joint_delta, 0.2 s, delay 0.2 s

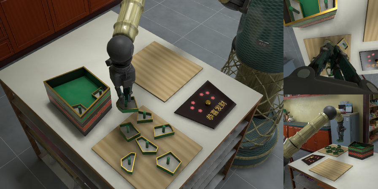R joints 131 29 34 78 -46 -72 142, 875 -295 201, -1 0 -100, -88 48 1, 11. Torso joints 568. Base. Camera 1444 212 1049, -54 -40 -74, -60 80 0

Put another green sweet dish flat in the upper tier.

R508509428448544503716489 B500500500
